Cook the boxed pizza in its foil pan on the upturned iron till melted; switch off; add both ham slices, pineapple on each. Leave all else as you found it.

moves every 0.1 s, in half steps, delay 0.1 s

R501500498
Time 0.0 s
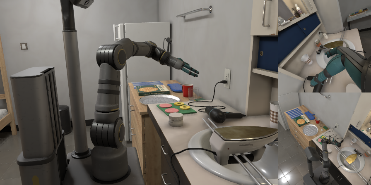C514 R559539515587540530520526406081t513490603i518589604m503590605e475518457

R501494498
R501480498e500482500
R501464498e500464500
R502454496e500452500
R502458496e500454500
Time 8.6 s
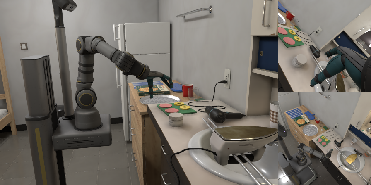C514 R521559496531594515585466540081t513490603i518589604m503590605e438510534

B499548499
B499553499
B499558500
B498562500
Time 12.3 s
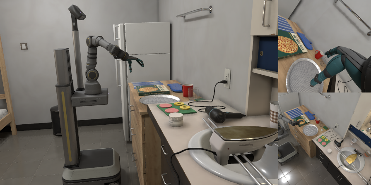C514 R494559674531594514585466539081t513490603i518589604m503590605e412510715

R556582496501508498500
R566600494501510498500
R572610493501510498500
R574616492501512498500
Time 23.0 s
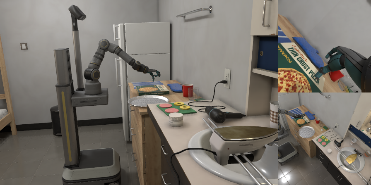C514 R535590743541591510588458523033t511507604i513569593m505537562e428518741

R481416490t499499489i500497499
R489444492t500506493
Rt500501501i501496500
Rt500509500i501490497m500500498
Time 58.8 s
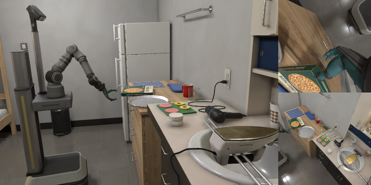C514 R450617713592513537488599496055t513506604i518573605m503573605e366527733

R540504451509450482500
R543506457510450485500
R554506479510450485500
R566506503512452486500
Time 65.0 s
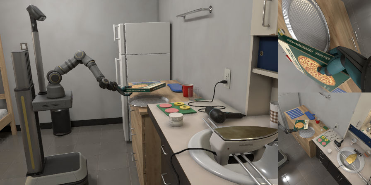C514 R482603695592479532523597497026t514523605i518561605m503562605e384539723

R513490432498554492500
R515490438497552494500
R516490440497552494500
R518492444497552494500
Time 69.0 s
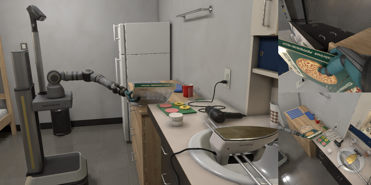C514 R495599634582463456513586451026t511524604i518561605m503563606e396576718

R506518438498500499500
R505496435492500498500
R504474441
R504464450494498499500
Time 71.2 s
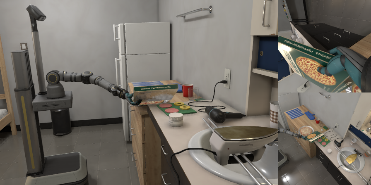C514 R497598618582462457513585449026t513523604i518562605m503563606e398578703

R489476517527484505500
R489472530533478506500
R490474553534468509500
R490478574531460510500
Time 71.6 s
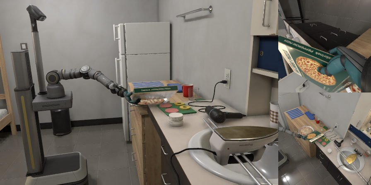C514 R495596619584468457513590459026t513523604i518562605m503563606e397564701

R489486594525452509500
R488494604519448508500
R487502613514446508500
R488508616511446508500t505528488e456442468
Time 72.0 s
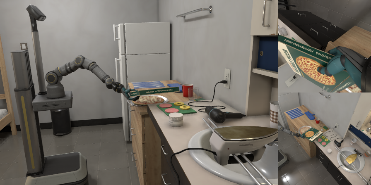C514 R494594631593477472516596475026t513523604i518562605m503562606e390545694

R487512618511446508500
R487514618511448508500
R488516620511448508500
R490518621510448510500
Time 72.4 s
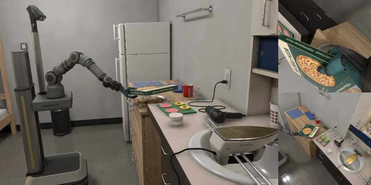C514 R492596650598482498518597486026t515523604i518562605m503562606e384537690

R491518624510448510500
R491520624510448510500
R491520624510448507500
R490522621508448506500
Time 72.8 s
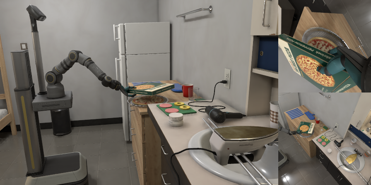C514 R491598670596486523515599496026t515523604i518562605m503562606e382535690

R486526617508448506500t501528488i499481495m501490497
R484526611505446507500
R480528607503446506500
R478528601502446505500
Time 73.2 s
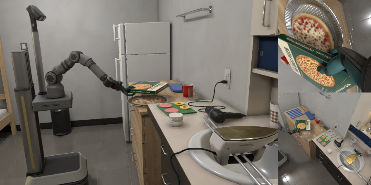C514 R489602688587488548512599504026t515523604i518562605m504562606e384536692

R475530602502446505500
R473530601502448505500
R472530603500450504500
R473530599501452503500
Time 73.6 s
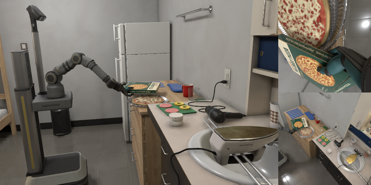C514 R485607705571490570507599507026t514523604i518562605m504562606e387540693

R477536581501460503500
R484542560501470503500
R490550536
R495550518t501522492i499486497m500492498
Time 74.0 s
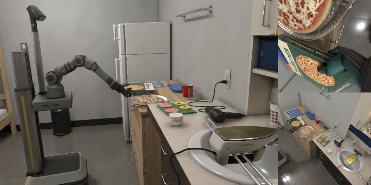C514 R480612719554491584503600509026t514523604i518562605m504562606e390545695

R496538507t500508498i500495499m500497499
R499522502t500499500i500501500m500501500
Rt501499500i500501500m500501500
Rt501499500i500502500m500502500
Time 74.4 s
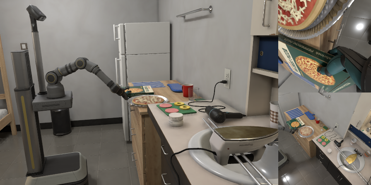C514 R480618721551491586503600509028t513522605i518562605m504563606e392549696

Rt501499500i500503500m500503500
Rt500495500i500506500m500505500
Rt500487499i500509500m500508499
Rt499487499i500506500m500505499
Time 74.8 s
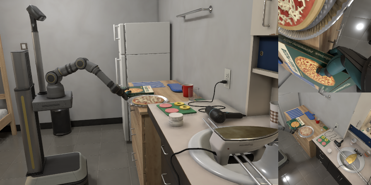C514 R480619721551491586503600509035t514518605i518566605m504566606e392549695

Rt499493500i500502500m500502500
Ri500499500
Rt500501500
hold
Rt500501500
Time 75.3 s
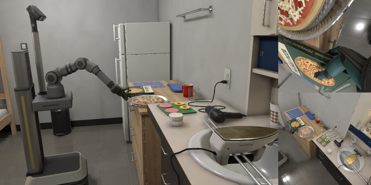C514 R480619721551491586503600509049t513509604i518570605m504570606e392549695

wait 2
R487500477
R474500455
R458500430
R447498420497502501500t500503500i500497500m500497500
R435494422492512507500t500505500i500495500m500495500
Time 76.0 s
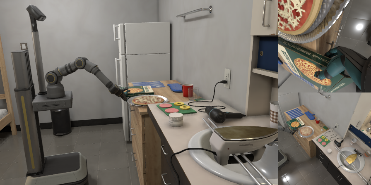C514 R477619716551491586503600509049t513509605i518570605m504570606e391548693

R425488433485522510500i500495500m500495500
R417484447480532517500t500504500i500495500m500494500
R413482459476536519500t500504500i500495500m500494500
R413482467473540522500t500504500i500495500m500494500
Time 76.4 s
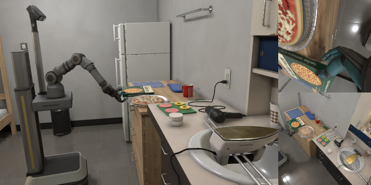C514 R467618705559498581499600503039t513513605i518565605m504565606e386538692

R415482477473542522500t499504500i500495500m500494500
R422484511473542524500t499504500i500495500m500494500
R431488549475542525500t500504500i500495500m500494500
R443492594480540525500t500505500i500495500m500494500
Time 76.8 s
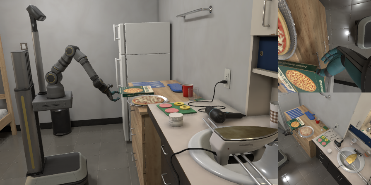C514 R454616701574516566487599491028t513517605i518559605m504558606e374524697

R453496627481538526500t500505500i500495500m500494500
R465498642484536526500t500505500i500495500m500494500
R474500647485536524500t500505500i500494500m500494500
R493498641489538521500t500505500i500494500m500494500
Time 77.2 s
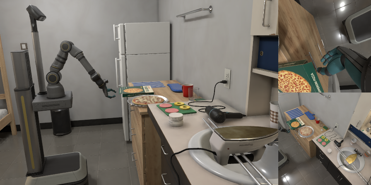C514 R447616716582533547471594485016t513523605i518553606m504550606e363517707

R514496636491540520500t500505500i500494500m500494500
R535494614494536515500t500505500i500494500m500495499
R550494585494528511500t500505500i500494500
R561494551t500506500
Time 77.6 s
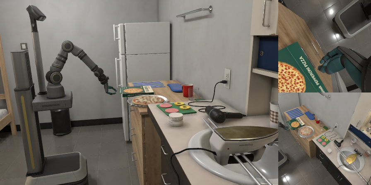C514 R447616736585545529458590487004t513528605i518546606m504544606e360519724

R573496525498510504500t500506500
R586498509t500506499
R596500503t500506498i499495498m500498499
R604500501t501507497i499494498m500497499
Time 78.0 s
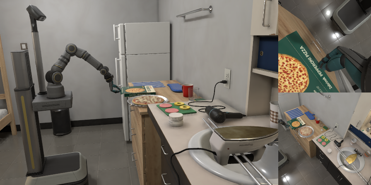C514 R457616742585547522454588488000t513534605i518543606m504542605e364526734

R608500501t500504499i500496499m500498500
R606500502
R595500501
R555498500t501503499m500500499
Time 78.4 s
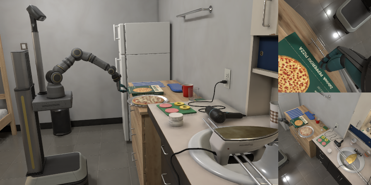C514 R473616742585548521454588488000t512534605i518542605m504541605e374536736

R501492498i499498499
R448488486500500496500t500499499i500502500m499504500
R409484470502502492500t500489500i500513502m499513501
R405488436503506486500t500479500i501525501m500520501
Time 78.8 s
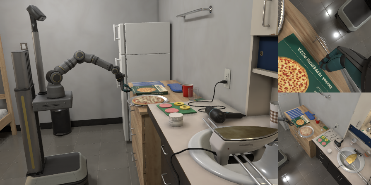C514 R478615742585547521454588488000t512533605i518541605m504542605e377539736

R421496401505508478500t501479500i500526500m500522500
R445502390504510475500m500517500e474430409
R467504396503510477500
R477502415503508481500m500504500
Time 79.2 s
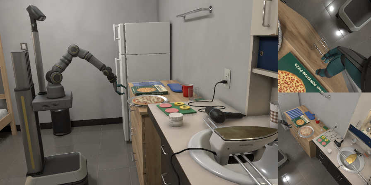C514 R465614731590538520463592492039t513513605i518565606m503565605e369526728

R482502427502508483500
R484506433501506485500
R486510441499506488500
R490502447501504489500e503504359
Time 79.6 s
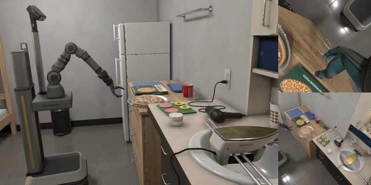C514 R462614718594529516472596495045t513510605i518568605m503569605e369521712

R495496454501504489500e497510374
R496492457503504490500e492514387
R497492458502502488500e491514409
R497496460504502488500e491516423
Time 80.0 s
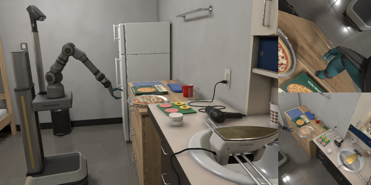C514 R461615711596524514477597496045t513510605i518568605m503569605e369522693

R497498460504502488500e490516429
R499504443503504486500e486530411
R500512410504504480500e475558369
R506518378504504471500e459598326
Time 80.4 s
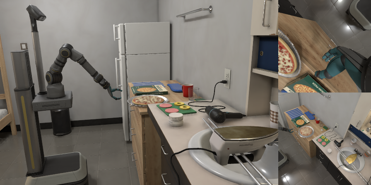C514 R460615704598518513482598497045t513510605i518568605m503569605e368524682

R512522357505502464500e437636308
R519522349505502462500e417668315
R524524348505502462500e401698341
R523522358504502463500e398700380
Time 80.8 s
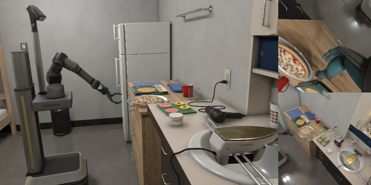C514 R462618686599503512497600500045t513510605i518568605m503569605e361541656

R520522377503502468500e411678421
R514518410501502476500e435632456
R508512446e465582481
hold
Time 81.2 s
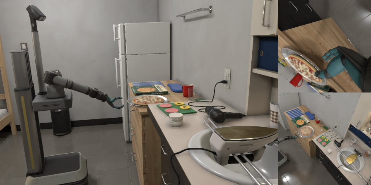C514 R465620666598486511514599502045t513510605i518568605m503569605e348567640

hold
hold
hold
R499500502
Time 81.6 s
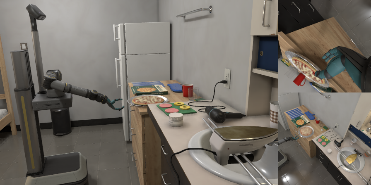C514 R465621663598483511517599502045t513510605i518568605m503569605e346573639

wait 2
R519500508e515508501
R535500514e532516508
R554498522e544526512
R563498527e551528516
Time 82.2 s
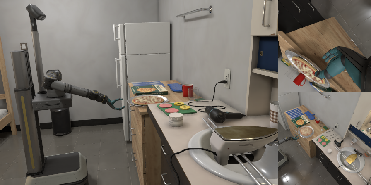C514 R467621663598483511517599502045t513510605i518568605m503569605e347573640

R568498529e559526520
R568500529e562522524
R565500530e561514526
R558498526e557508526
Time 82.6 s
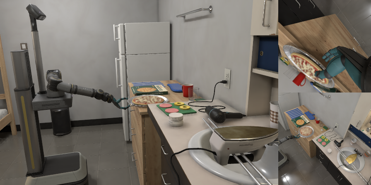C514 R477621667598483511517599502045t513510605i518568605m503569605e356577642

R542500520e542504520
Re521504511
hold
Rt500504500i500497500m500497500
